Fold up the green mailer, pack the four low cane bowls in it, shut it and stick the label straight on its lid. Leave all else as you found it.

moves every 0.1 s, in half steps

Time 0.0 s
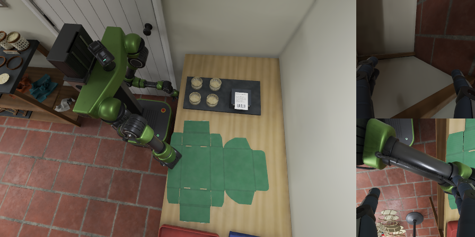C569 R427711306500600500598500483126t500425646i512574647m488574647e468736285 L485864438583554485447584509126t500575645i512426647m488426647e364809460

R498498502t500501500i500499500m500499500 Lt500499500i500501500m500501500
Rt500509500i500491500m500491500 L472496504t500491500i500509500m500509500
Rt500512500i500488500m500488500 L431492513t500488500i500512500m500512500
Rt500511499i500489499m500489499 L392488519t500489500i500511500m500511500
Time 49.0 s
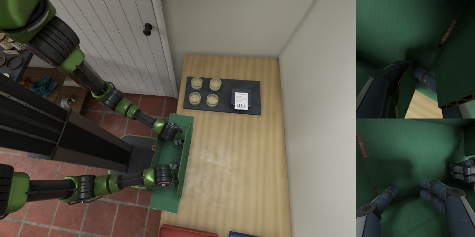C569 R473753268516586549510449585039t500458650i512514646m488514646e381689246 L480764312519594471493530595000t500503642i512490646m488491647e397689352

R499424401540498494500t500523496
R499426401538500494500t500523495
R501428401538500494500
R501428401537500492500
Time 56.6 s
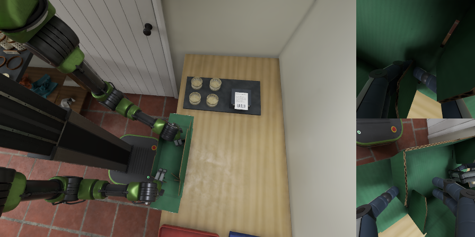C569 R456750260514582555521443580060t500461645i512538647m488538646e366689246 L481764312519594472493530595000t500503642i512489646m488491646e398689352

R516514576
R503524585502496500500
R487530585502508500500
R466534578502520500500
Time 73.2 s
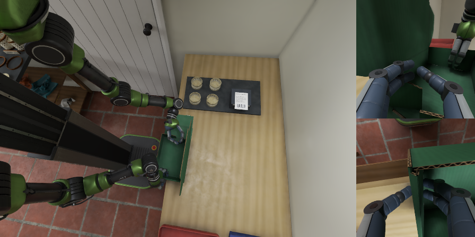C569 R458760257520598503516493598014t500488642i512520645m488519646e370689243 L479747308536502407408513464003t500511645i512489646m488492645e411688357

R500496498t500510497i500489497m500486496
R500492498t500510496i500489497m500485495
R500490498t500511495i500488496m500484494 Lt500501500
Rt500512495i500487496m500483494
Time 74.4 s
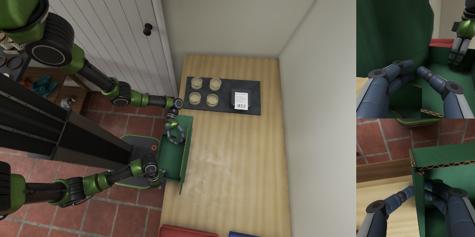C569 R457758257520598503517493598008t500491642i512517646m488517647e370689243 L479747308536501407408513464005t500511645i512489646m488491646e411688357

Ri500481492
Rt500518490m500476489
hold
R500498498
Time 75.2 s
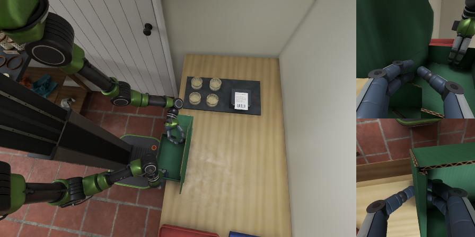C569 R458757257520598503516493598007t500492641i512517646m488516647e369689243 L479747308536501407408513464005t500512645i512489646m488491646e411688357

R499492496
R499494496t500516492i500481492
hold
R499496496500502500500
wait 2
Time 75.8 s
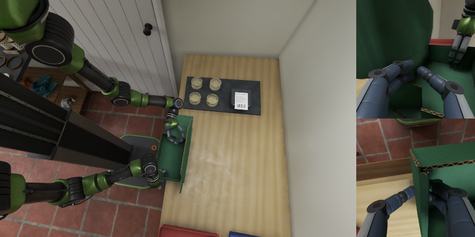C569 R458756257520598503517493598006t500493641i512517646m488517647e369689243 L479747308536501407408514464005t500512645i512489646m488490646e410688357

R498502498 L494506491t500501500i500499500m500498500
R498504498 L493502483t500504500i500497500m500496500
R498508498 L491492481503492504500t500506501i500495501m500494501
R498508498 L491482483505484505500t500506501m500494501
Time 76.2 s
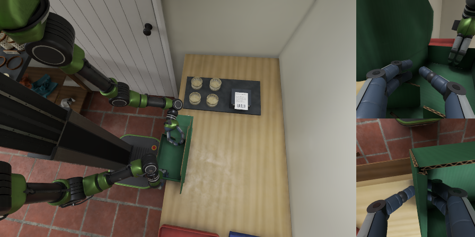C569 R458758257520598503517493598006t500493641i512516646m488516647e369689243 L479746306538503408408513463013t500516646i512485647m488486646e408688357

R498508498 L490472485507478505500t500505500i500497500m500495500
R498508498 L488466486508480501500t500502500i500498500m500496500
R498510500 L482472476518498485500m500499500
R498510500 L477482467528518469500
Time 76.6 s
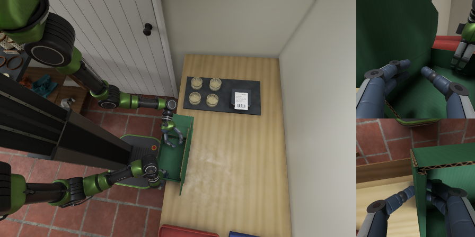C569 R458759256520598503517493598006t500493642i512516646m488516646e369689243 L477742303545508411412518457019t500519646i512483647m488482646e394689355

R500510500 L475492457536534456500
R500508500 L472496454539542449500
R500506500 L476500451541544449500
L482504450541544449500
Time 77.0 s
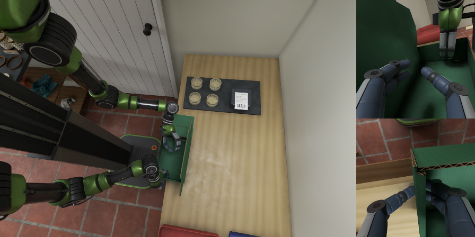C569 R458760256520598503517493598005t500493641i512515646m488515646e370689243 L472742295527519406414549485019t500519646i512483647m488483646e393689355

L492510451541544449500
L502516449541544449500
L508520450541544449500
L510522448541544449500
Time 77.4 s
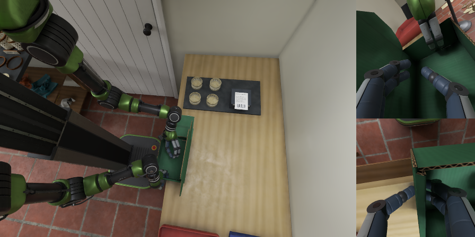C569 R458760256520598503517493598005t500493641i512515646m488515646e370689243 L472745287511535407433572519019t500519646i512483647m488483646e396689354

L510522448541544449500
L508522448541542449500
L508522448541542449500
L508522448541542449500
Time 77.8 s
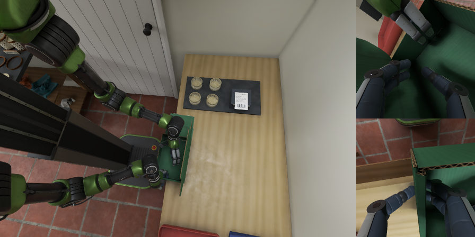C569 R458760256520598503517493598005t500493641i512515645m488515646e370689243 L473749279502551414460579546019t500519646i512483647m488483646e401689351

L508522446541544449500
L506522446539542451500
Rm500477488 L501528453527530465500
L498534460
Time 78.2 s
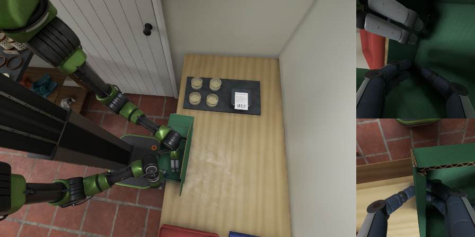C569 R458760256520598503517493598005t500493641i512515645m488515646e370689243 L474754270500569427497573569019t500519646i512483647m488483646e405688347

L492540465505504493500
L493538469
L492530473
L494520477
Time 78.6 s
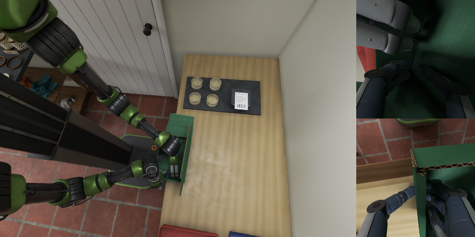C569 R458760256520598503517493598005t500493641i512515645m488514646e370689243 L473760265500570428499572570019t500519646i512483647m488483646e407688344

L495520483
L496526490
Rt500515493m500477489 L497524496
hold
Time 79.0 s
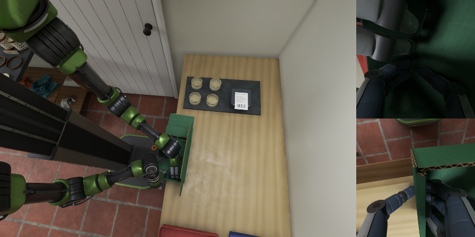C569 R458760256521598503517493598005t500493641i512515645m488514646e370689243 L473763263501570428499572570012t500512643i512483647m488483646e408687343

Lt500507502
Lt500510503
Lt500511504
Lt500513505
R498502502t500508497i500491497m500488495 Lt500519505i500496500m500496500
R498498502t500501500i500499500m500499500 Lt500521505
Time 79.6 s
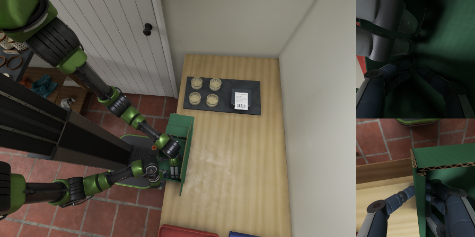C569 R458760256521598503517493598005t500492642i512515645m488514646e370689243 L473763263501570428499572570013t500512643i512482647m488482646e408687342

R499496504t500499500i500501500m500501500 Lt500523505
R499494504t500498500i500502500m500502500 Lt500524505i500496500
R499492504t500497499i500503499m500503499 Lt500525505i500494501
R501490504t500493501i500506500m500505500 Lt500526505i500493502
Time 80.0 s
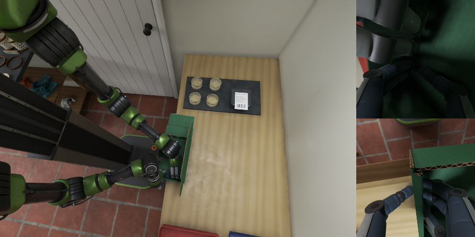C569 R458759257520598503517493598012t500488642i512518646m488517646e370689243 L473763263501569428499572569016t500514643i512484645m488479647e408687342

R500476500512498500500t500489502m500505500 Lt500528504i500491502
R503450495533496501500t500490503i500503501 Lt500529504i500490502
R503428493551494500500 Lt500531505i500489503
R506418497561492499500 Lt500532505i500487503
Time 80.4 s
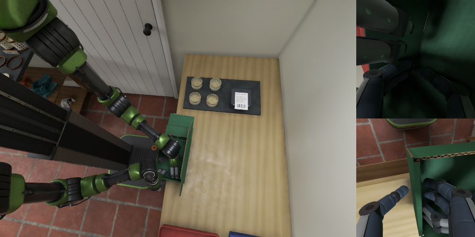C569 R458755257520597513516484597026t500478645i512522646m488522646e367689243 L473763263501569428499572569016t500515643i512485645m488479646e409687342

R507422507564492496500 Lt500533505i500486504
R506434515566490494500 Lt500534504i500485503
R506454523562492492500 Lt500536504i500484504
R506476527553492492500 Lt500537504i500483504
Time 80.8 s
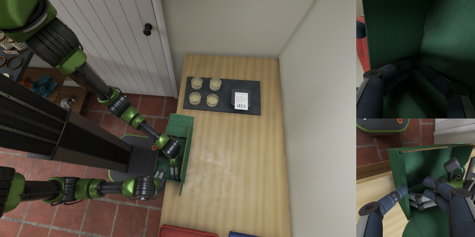C569 R459741260521583552510445583028t500476645i512522647m488522646e363688245 L473762263501569428499572569017t500516643i512484645m488479646e408687342

R506498525539494492500 Lt500538504i500482504
R504518515523498494500 Lt500538504i500481504
R503532508 Li500480504
R500542502504500499500 Li500479504
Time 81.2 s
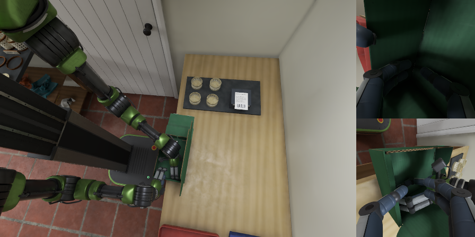C569 R459741263522572566506432573028t500477645i512522647m488522646e362688247 L473762263501569427499573569018t500517644i512484645m488479646e408687342

R500542500t500497501 Li500478503
R498536502t500492503 Li500478503
Rt500485505 Li500478503
Rt500480506
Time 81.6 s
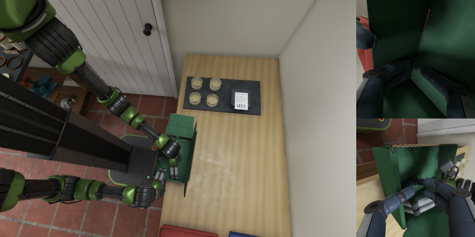C569 R460744262523572566505432573014t500491640i512522647m488522646e363688247 L473762263501569427499573569020t500517644i512482646m488479646e409687342

Rt500477507 Li500477503
Rt500474507 L496518503502500502500i500476503
Rt500471508
Rt500469508 Li500475503
